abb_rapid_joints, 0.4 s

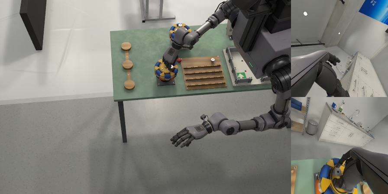R joints -36 38 125 38 -48 -14, 295 -332 951, 0 -1 -100, 86 52 -1, 17, tips 15 24 124, 22 69 125, 5 44 74, -11 40 66, -27 38 60. L joints -18 8 125 158 25 -167, 484 216 1095, 72 25 -65, -69 13 -71, 96, tips 15 12 123, 26 -105 124, 5 -106 125, -16 -106 122, -40 -102 103. Torso joints 632. Base. Camera 877 718 2556, -19 -48 -86, -94 35 1
T_ROB_R: MoveAbsJ [-36.1,37.5,125.2,37.8,-47.6,-14.1], vmax, fine, tool0;
T_ROB_R: g_MoveTo 17.4;
T_ROB_R: Set_thumb [14.7,23.8,124.2];
T_ROB_R: Set_index [22.4,68.8,125.3];
T_ROB_R: Set_middle [5.0,43.7,74.0];
T_ROB_R: Set_ring [-11.3,40.3,65.9];
T_ROB_R: Set_little [-27.1,37.9,59.7];
T_ROB_L: MoveAbsJ [-18.1,8.1,125.2,158.5,24.9,-167.1], vmax, fine, tool0;
T_ROB_L: g_MoveTo 96.0;
T_ROB_L: Set_thumb [15.0,12.0,123.1];
T_ROB_L: Set_index [25.9,-105.4,124.4];
T_ROB_L: Set_middle [5.0,-106.2,125.3];
T_ROB_L: Set_ring [-16.1,-106.3,121.7];
T_ROB_L: Set_little [-39.7,-102.0,103.2];
Set_torso [631.8];
Set_base [0.0,0.0,0.0];

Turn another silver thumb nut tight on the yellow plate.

T_ROB_R: MoveAbsJ [-26.3,46.0,119.1,70.4,-61.4,-55.6], vmax, fine, tool0;
T_ROB_R: g_MoveTo 17.2;
T_ROB_R: Set_thumb [14.6,23.7,124.2];
T_ROB_R: Set_index [22.1,68.9,125.3];
T_ROB_R: Set_middle [5.0,43.7,74.1];
T_ROB_R: Set_ring [-11.4,40.3,66.0];
T_ROB_R: Set_little [-27.1,37.9,59.8];
T_ROB_L: MoveAbsJ [-18.1,8.1,125.2,158.4,25.0,-167.0], vmax, fine, tool0;
